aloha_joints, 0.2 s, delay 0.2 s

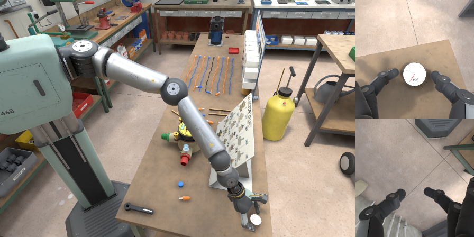R joints 112 59 -109 121 -84 9 60, 452 -298 289, 1 0 -100, -1 100 0, 32, tips 0 -26 145, 23 98 133, 0 24 147, -23 103 129. L joints 74 43 -122 47 -23 -6 -135, 709 566 35, 50 27 -83, 47 -88 0, 57, tips 0 38 145, 23 -103 129, 0 -37 147, -23 -103 129. Torso joints 818. Base. Camera 862 168 857, -66 37 -65, 52 85 -5
[1.290, 0.757, -2.131, 0.816, -0.410, -0.101, -2.357, 0.45, 0.000, 0.038, 0.145, 0.023, -0.103, 0.129, 0.000, -0.037, 0.147, -0.023, -0.103, 0.129, 1.962, 1.025, -1.904, 2.104, -1.464, 0.164, 1.043, 0.25, 0.000, -0.026, 0.145, 0.023, 0.098, 0.133, 0.000, 0.024, 0.147, -0.023, 0.103, 0.129, 0.818, 0.000, 0.000, 0.000]

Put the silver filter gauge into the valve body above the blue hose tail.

[1.288, 0.756, -2.131, 0.814, -0.407, -0.101, -2.357, 0.34, 0.000, 0.029, 0.145, 0.023, -0.103, 0.129, 0.000, -0.027, 0.147, -0.023, -0.102, 0.130, 1.962, 1.025, -1.904, 2.103, -1.464, 0.164, 1.043, 0.26, 0.000, -0.025, 0.145, 0.023, 0.103, 0.129, 0.000, 0.024, 0.147, -0.023, 0.102, 0.129, 0.818, 0.000, 0.000, 0.000]
